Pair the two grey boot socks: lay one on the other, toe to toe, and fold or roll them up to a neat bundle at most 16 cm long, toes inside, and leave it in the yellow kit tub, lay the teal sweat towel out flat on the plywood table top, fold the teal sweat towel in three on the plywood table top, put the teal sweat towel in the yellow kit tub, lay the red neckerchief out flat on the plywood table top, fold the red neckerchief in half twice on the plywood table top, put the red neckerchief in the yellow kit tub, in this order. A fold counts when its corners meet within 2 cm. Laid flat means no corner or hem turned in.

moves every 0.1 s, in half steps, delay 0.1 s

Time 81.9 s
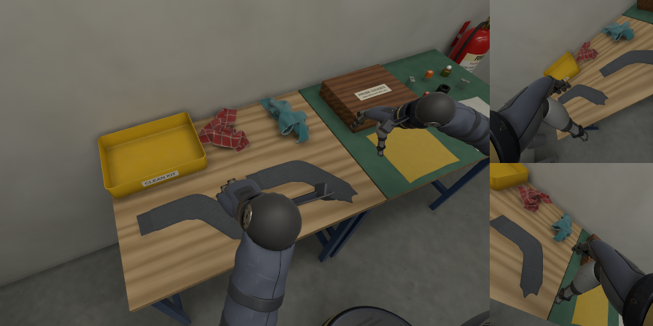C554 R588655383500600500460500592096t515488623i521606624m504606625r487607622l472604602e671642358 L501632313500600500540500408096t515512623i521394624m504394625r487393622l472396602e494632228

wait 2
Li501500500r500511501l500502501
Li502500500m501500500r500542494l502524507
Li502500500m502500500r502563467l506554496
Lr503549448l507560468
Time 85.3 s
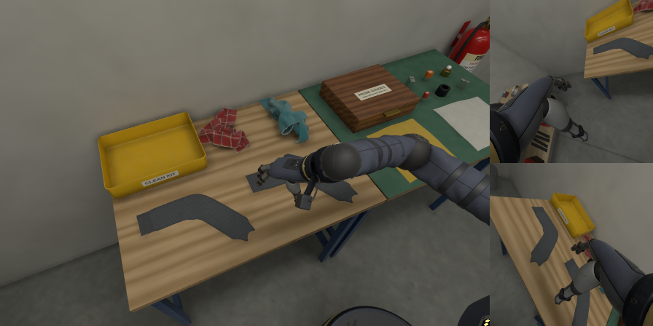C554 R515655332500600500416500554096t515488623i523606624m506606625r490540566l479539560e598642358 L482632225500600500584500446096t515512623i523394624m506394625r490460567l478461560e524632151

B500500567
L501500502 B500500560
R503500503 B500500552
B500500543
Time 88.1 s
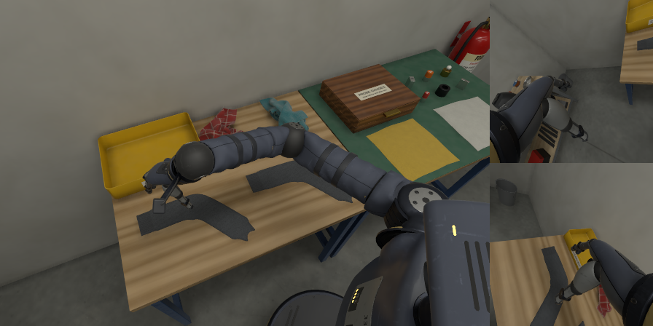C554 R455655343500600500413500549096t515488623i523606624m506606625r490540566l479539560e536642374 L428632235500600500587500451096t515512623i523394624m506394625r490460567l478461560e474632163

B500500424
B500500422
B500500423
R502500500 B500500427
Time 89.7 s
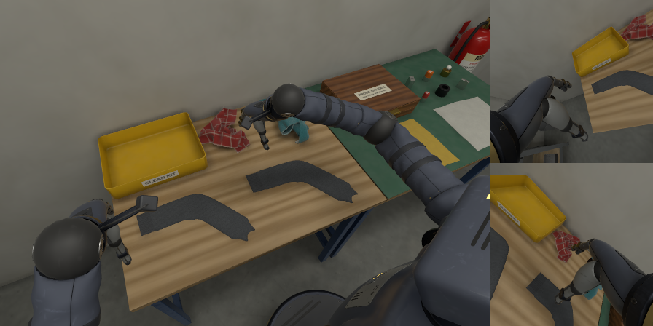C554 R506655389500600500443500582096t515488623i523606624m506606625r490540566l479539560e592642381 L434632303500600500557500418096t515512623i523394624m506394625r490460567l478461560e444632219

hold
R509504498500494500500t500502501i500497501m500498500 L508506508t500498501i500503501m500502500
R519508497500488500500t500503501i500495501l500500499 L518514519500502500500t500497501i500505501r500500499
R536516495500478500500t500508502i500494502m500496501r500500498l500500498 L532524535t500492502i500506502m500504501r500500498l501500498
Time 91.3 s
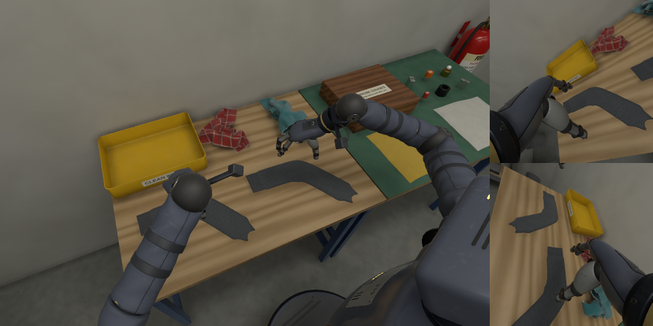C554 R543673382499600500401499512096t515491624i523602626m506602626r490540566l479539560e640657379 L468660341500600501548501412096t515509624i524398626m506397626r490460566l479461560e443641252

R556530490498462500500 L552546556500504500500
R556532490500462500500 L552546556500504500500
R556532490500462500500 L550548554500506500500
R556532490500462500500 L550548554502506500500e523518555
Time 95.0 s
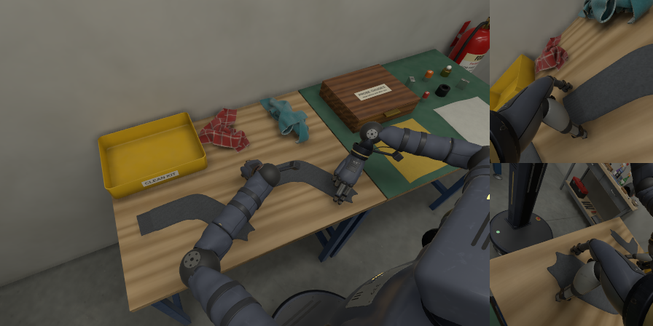C554 R587714376499600499440498420093t515493624i523601626m506602625r490540566l479539560e668659363 L509714386499600502535502406092t515507624i524399626m507399625r490460566l479461560e472665295

Rt500513500i501490499m500488500 Lt500487500m500512500
Rt500510500i501491499m500488500 L500498500t500489500i500506499m500512500
Rt500504500i500490500m500489500 Lt500496500i500507499m500510500
Rt500506500i500494500m500495500 Lt500494500i500509500m500505500
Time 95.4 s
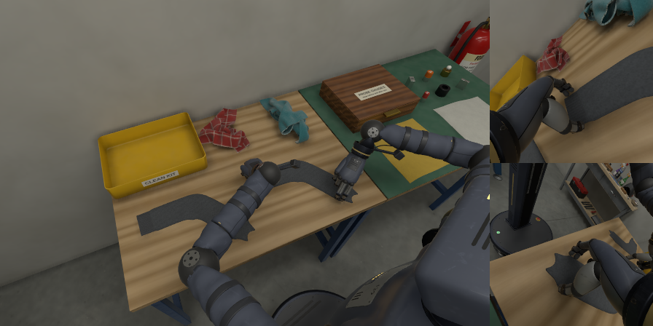C554 R587714376499600499440498420064t515507625i524588625m506585625r490540566l479539560e668658363 L509714386499600502535502406065t515492625i524410626m506415625r490460566l479461560e472665295

Ri500495500m500496500 Lt500498500i500498500m499500500
Ri500497500 Lt500492500i500498500m500502500r500500499l500500499
Rm500497500 Lt500498500i500502500r499500500
Rt500508499i500495500m500495499r500500498l500500498 Li500507500
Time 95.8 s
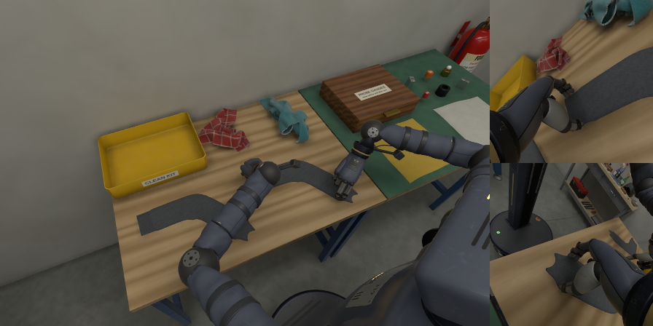C554 R587714376499600499440498420055t515512625i524582625m506581625r490540566l479539560e668658363 L509714386499600502535502406056t515486625i524412626m506418625r490460566l479461559e472665295

Rt500502500i500499500m500499500r499500500l500500499 Lt500497500i499500500m500503500
Rt500499500m500502500l500500501 Lt500491499i499501500m500505499r500499498l500500498
Rr500500501l500500501 Lt500501500i500499500m500501500r501500500l500500501
Rm500501500 Li501504499m500498500l500500501
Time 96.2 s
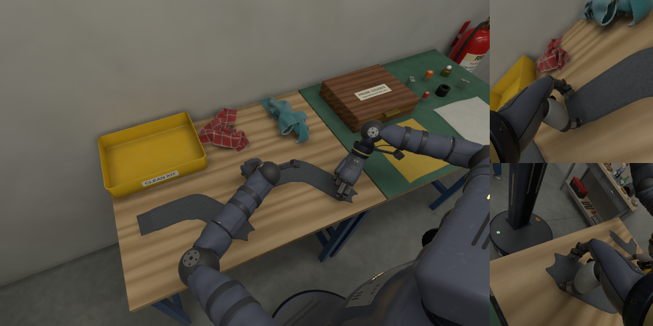C554 R587714376499600499440498420052t515514624i524581625m506581625r490540566l478539560e668658363 L509714386499600502535502406048t515482624i523415626m506422625r490460565l479461558e472665295

Lr500500501
hold
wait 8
R500504500 L500504500
R500508500 L500508500
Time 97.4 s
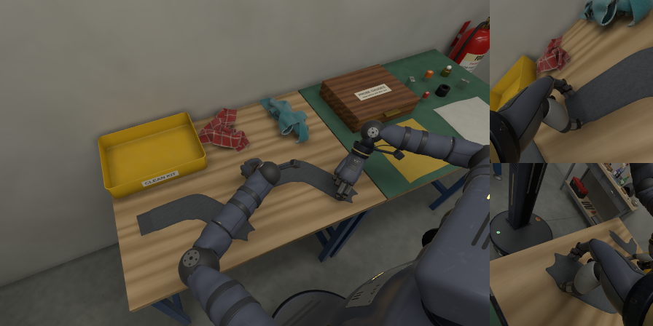C554 R587714376499600499440498420053t515513624i524581625m506581625r490540566l478539560e668658363 L509714386499600502535502406054t515487625i524419625m506419625r490460566l478461560e472665295

R500510500 L500512500
R500510500 L500510500
L500506500
hold
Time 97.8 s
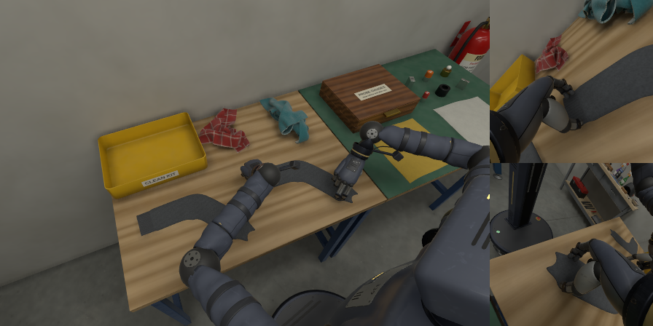C554 R587716376499600499440498420053t515513624i524581625m506581625r490540566l478539560e668659363 L509715387499600502535502406054t515487625i524419625m506419625r490460566l478461560e472666295

hold
R500502500t500504500i500496500m500496500 Lt500496500i500504500m500504500
Rt500505500i500495500m500495500 Lt500495500i500505500m500505500
Rt500505500i500495500m500495500 Li500505500m500505500
Rt500505500i500495500m500495500 L498504500t500495500i500505500m500505500
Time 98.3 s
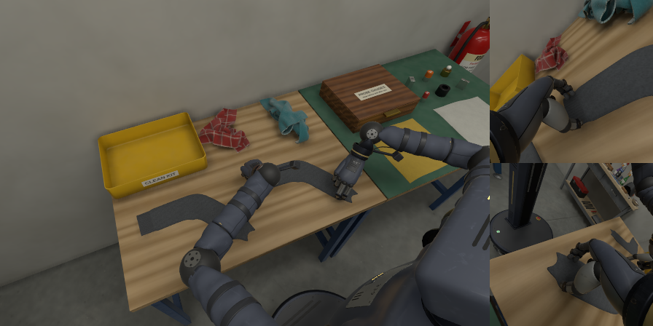C554 R587716376499600499440499420047t515515624i524577625m506577625r490540566l478539560e668659363 L509715386499600501535502406048t515485625i524423625m506423625r490460566l478461560e472666295

Ri500495500m500495500 Li500504500m500505500
Rt500504500i500495500m500495500 Lt500495500i500504500m500505500
Rt500504500i500495500m500495500 Lt500495500i500504500m500505500
Rt500505500i500495500m500495500 L498504500500500500500t500495500i500504500m500505500
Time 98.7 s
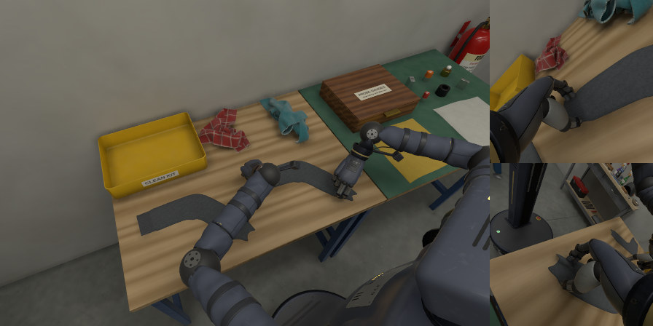C554 R587715376499600499440499420037t515519624i524571625m506571625r490540566l478539560e668659363 L509715386499600501535502406039t515482625i524428625m506429625r490460566l478461560e472666295

Rt500505500i500495500m500495500 Lt500495499i500504500m500505500
Rt500505500i500495500m500495500 Lt500494499i500504500m500505500
Rt500505500i500495500m500495500 Lt500495500i500504500m500505500
Rt500505500i500494500m500495500 Lt500496500i500504500m500505500
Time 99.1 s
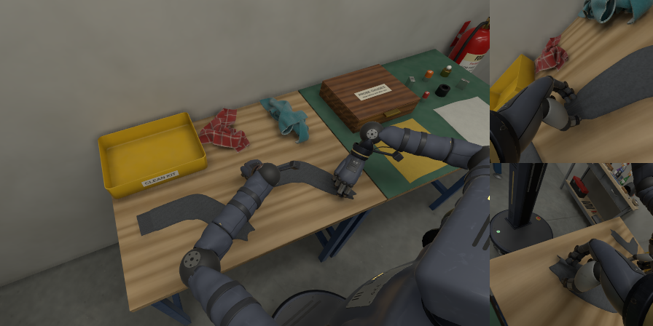C554 R587715376499600499440499420027t515523625i524565626m506565625r490540566l478539560e668659363 L509716386499600501535501406028t515477624i524433625m506435625r490460566l478461560e472666295

Rt500506500i500494500m500495500 Lt500496500i500504500m500505500
R500504500t500506500i500494500m500495500 Lt500495500i500504500m500505500
Rt500501500i500494500m500495500 Lt500495500i500504500m500505500
Ri500494500m500495500 Lt500495500i500504500m500505500
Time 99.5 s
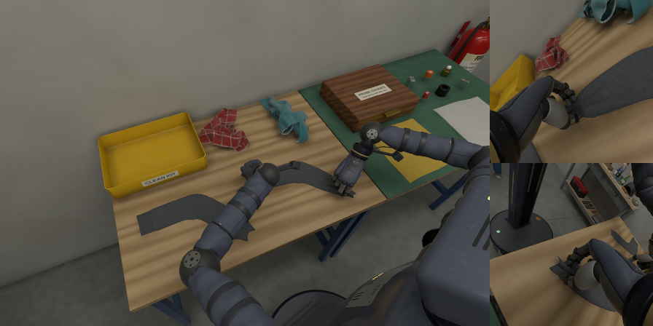C554 R587715376499600499440499420014t515529625i524557626m506559625r490540566l478539560e668659363 L509715386499600501535502406019t515473624i524438625m506441625r490460566l478461560e472666295

Ri500494500m500495500 Lt500495500i500504500m500505500
Ri500493499m500495500 Lt500495500i500504500m500505500
Ri500494498m500495500 Lt500494500i500504500m500505500
Rm500495500 Lt500494500i500504500m500506500
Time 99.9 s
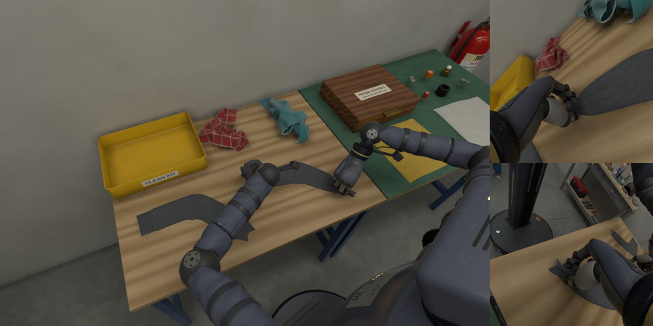C554 R587715376499600499440498420008t515528625i524550626m506553625r490540566l478539560e668659363 L509715386499600502535502406009t515469625i524443625m506447626r490460566l478461560e472666295

Rm500495500 Lt500493499i500505500m500506499
Rt501506499i499500500m500499499 Lt500492499i499505500m500505499
Rt501512498i498498500m500498498r500500498l501500498 Lt500497499i499505500m500502499
Rt501517496i498495498m500496497r500500497 L500506500t500497499i499506499
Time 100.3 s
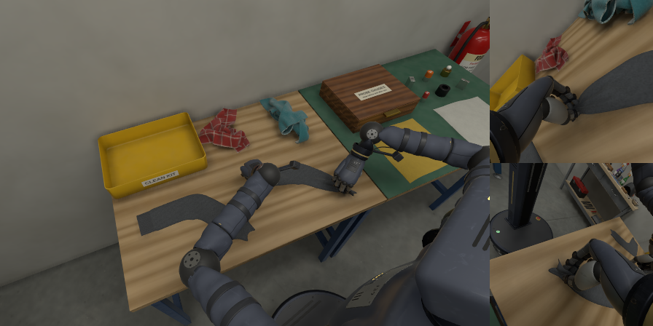C554 R587716376499600499440498420003t515530624i524548624m506548625r490540566l478539560e668659363 L509715386499600502535502406003t515467625i524447626m507450626r490460566l478461560e472666295

Rt501515496i498494498m500495497r500500497l501500497 Lt500493498i499503499m499504498
Ri498493497m499494497r500500497 Lt501487497i499504498m499506497r500500499l501500499
Rt501514496r500500497l501500497 Lt501481495i498505498m499509496r500500497l501500497
Rr500500497 Lt502479493i499505497m499510495
